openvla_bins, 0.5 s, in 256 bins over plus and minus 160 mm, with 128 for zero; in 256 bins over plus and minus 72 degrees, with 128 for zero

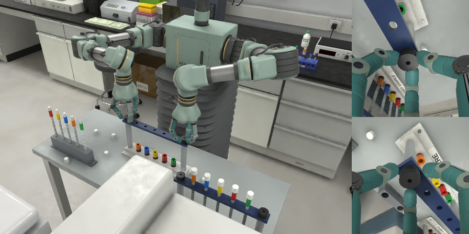R -188 -4 1141, -1 82 57, 99 8 -9, 35, tips 0 -25 147, 22 13 147, -23 13 147. L 34 75 1034, -2 82 57, 42 -51 75, 17, tips 0 16 144, 15 -14 146, -13 -5 144. Base. Camera 831, 1 -82 -57

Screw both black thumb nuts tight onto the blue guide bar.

128 128 128 128 128 128 47 128 133 129 125 126 128 131 126 128 128 128 128 128 128 128 55 130 141 142 136 116 148 114 126 147 128 128 128
